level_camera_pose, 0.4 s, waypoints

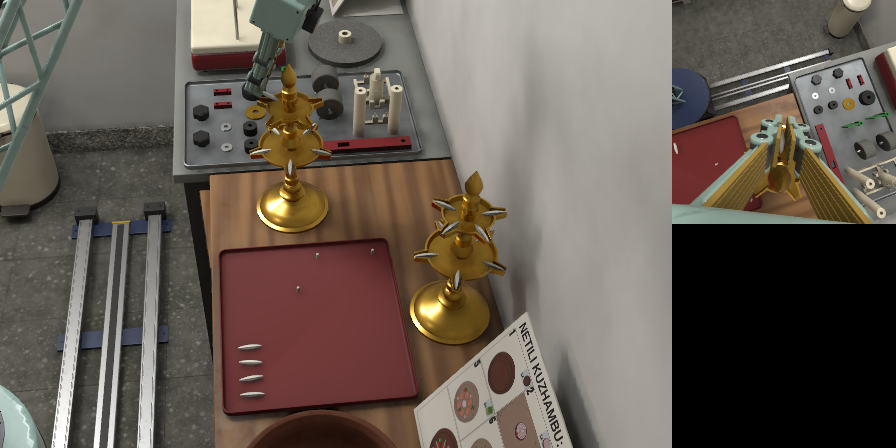R -127 968 1247, -31 95 11, 33 0 94, 6. Camera 1283, 1 74 68, 100 -2 0
R468742562469595511533500594006

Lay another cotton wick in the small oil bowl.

R468745562469595511533500594007
